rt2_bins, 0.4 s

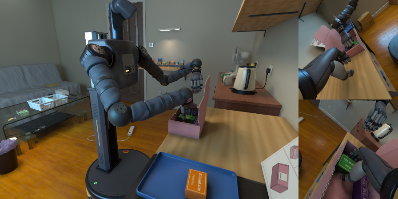R 474 24 779, -1 17 -99, 1 99 17, 62, tips 15 8 124, 21 85 126, 4 85 125, -13 86 122, -27 86 109. L 475 240 882, 11 -16 -98, -11 98 -17, 28, tips 15 -25 124, 21 -69 125, 4 -68 125, -12 -69 121, -27 -71 109. Base. Camera 631 -799 1154, -41 86 -31, 91 43 -1

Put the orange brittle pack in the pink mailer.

0 130 124 175 121 127 128 85 128 126 128 128 130 128 128 130 128 128 130 128 128 129 128 128 128 128 128 128 128 181 128 128 128 128 128 128 128 128 128 128 128 128 128 128 128 128 128 128
